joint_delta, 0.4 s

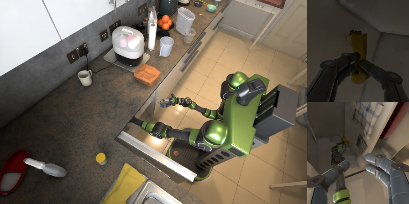R joints -14 -21 127 89 -20 96, 508 -31 709, 75 51 -43, -35 -24 -90, 28, tips 0 -23 145, 12 22 146, -12 22 147. L joints 4 45 37 60 11 121, 911 313 621, 71 17 -68, 66 16 73, 0, tips 0 10 144, 12 -4 146, -12 -3 147. Torso joints 306. Base. Camera 251 693 1903, 23 -49 -84, -84 -54 9

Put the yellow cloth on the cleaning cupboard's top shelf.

R500500500500500500501t500500500i500500500 L498506468515505486500t500474485i500522487m500523487 B500500500
